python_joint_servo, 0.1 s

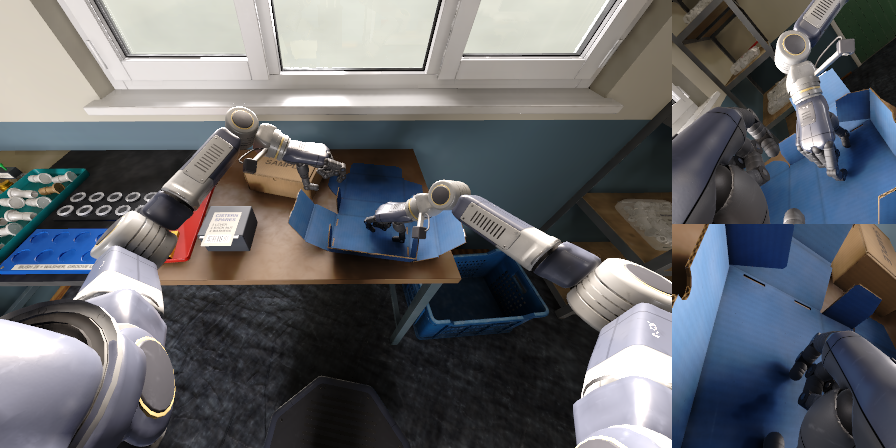R joints 30 71 -90 68 96 -52 -42, 556 -50 2, 1 1 -100, 32 95 2, 33, tips 16 14 109, 15 81 110, 6 44 74, -10 40 67, -21 39 60. L joints 39 70 -63 63 116 -77 -68, 566 111 164, 5 -42 -91, -10 90 -42, 33, tips 15 -14 109, 15 -80 110, 6 -44 74, -10 -40 66, -21 -39 60. Torso joints 498. Base. Head 10 50. Camera 104 13 576, 63 11 -77, 17 -99 0
right.servo_j([0.525, 1.231, -1.576, 1.189, 1.684, -0.906, -0.739])
right.gripper.move(0.033)
right.move_thumb(0.016, 0.014, 0.109)
right.move_index(0.015, 0.081, 0.110)
right.move_middle(0.006, 0.044, 0.074)
right.move_ring(-0.010, 0.040, 0.067)
right.move_little(-0.021, 0.039, 0.060)
left.servo_j([0.673, 1.220, -1.099, 1.097, 2.022, -1.351, -1.180])
left.gripper.move(0.033)
left.move_thumb(0.015, -0.014, 0.109)
left.move_index(0.015, -0.080, 0.110)
left.move_middle(0.006, -0.044, 0.074)
left.move_ring(-0.010, -0.040, 0.066)
left.move_little(-0.021, -0.039, 0.060)
torso.move(0.498)
base.move(0.000, 0.000, 0.000)
head.move(0.173, 0.874)

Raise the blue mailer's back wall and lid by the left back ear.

right.servo_j([0.508, 1.212, -1.592, 1.156, 1.675, -0.898, -0.745])
right.gripper.move(0.039)
right.move_thumb(0.019, 0.014, 0.111)
right.move_index(0.012, 0.092, 0.113)
right.move_ring(-0.010, 0.040, 0.066)
left.servo_j([0.575, 1.288, -1.121, 0.966, 1.973, -1.356, -1.178])
left.gripper.move(0.022)
left.move_thumb(0.017, -0.022, 0.107)
left.move_index(0.016, -0.075, 0.107)
torso.move(0.497)
head.move(0.171, 0.874)
